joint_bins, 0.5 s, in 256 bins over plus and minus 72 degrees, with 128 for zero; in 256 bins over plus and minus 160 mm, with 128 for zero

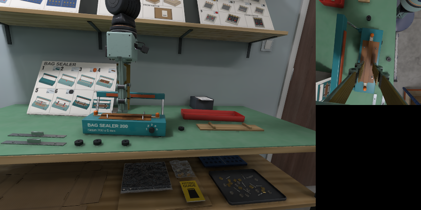R joints 39 32 108 0 39 149, 590 -452 107, 0 0 -100, 13 99 0, 34. Torso joints 25. Base. Camera 541 101 237, -14 -96 -23, -99 13 4

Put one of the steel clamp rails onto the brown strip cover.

119 135 107 128 141 137 49 128 128 128 128
